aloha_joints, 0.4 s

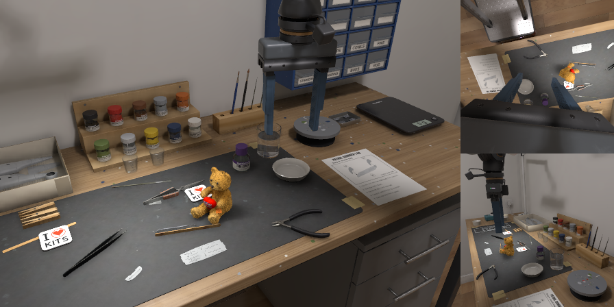R joints -30 5 99 -1 76 50, 540 246 199, 0 -1 -100, 33 94 -1, 79. Torso joints 391. Camera -9 682 544, 75 -41 -51, -48 -88 0
[-0.525, 0.091, 1.724, -0.010, 1.334, 0.864, 0.61, 0.391]

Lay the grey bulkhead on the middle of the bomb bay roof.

[-0.683, 0.210, 1.659, -0.007, 1.272, 1.219, 0.22, 0.391]
